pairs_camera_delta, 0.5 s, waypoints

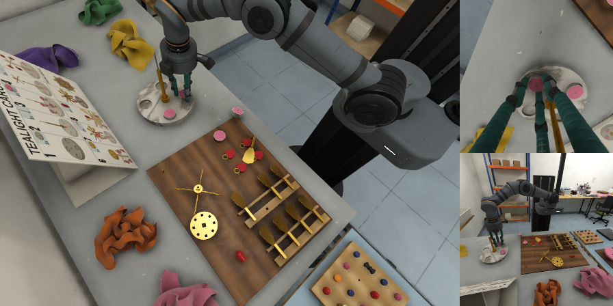R -158 -207 837, -9 44 90, 49 80 -34, 36. Base. Camera 700, 8 -45 -89

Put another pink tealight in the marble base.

position x=+0 y=+1 z=+1 rotation rx=+0.0 ry=+0.0 rz=+0.1 grip=+13
